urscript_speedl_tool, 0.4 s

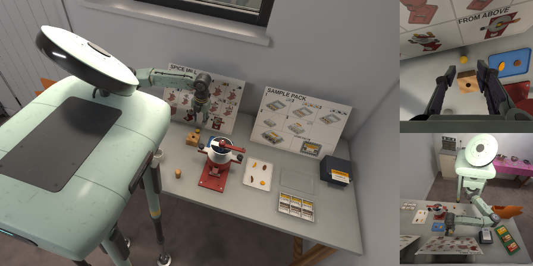R 66 909 901, 2 100 1, 87 -1 -49, 45. Base. Camera 1004, 5 74 67, 100 -7 0

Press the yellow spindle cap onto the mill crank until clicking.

speedl(in_tool([0.003, -0.006, 0.050, 0.03, -0.02, -0.05]), a=5)
rq_move(159)
set_base([0.000, 0.000, 0.000])
